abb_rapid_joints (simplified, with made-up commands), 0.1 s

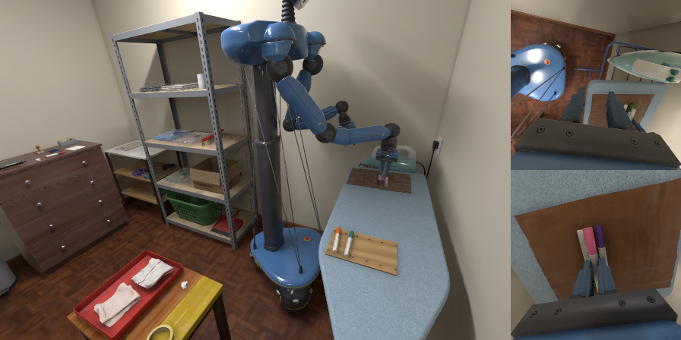R joints -34 29 64 0 -93 -57, 515 81 925, 0 0 -100, -100 -3 0, 13. L joints 13 -28 142 4 -99 -102, 306 254 1012, 28 0 -96, 96 0 28, 40. Torso joints 805. Base. Camera 535 -1164 1476, -50 76 -41, 85 52 -8
T_ROB_R: MoveAbsJ [-34.4,29.0,64.0,-0.2,-93.1,-57.0], v10, fine, tool0;
T_ROB_R: g_MoveTo 13.2;
T_ROB_L: MoveAbsJ [13.2,-27.6,142.0,3.6,-98.7,-102.1], v10, fine, tool0;
T_ROB_L: g_MoveTo 40.1;
Set_torso [804.6];
Set_base [0.0,0.0,0.0];

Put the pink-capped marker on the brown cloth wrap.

T_ROB_R: MoveAbsJ [-34.4,29.0,63.8,-0.2,-93.0,-57.1], v10, fine, tool0;
T_ROB_R: g_MoveTo 8.8;
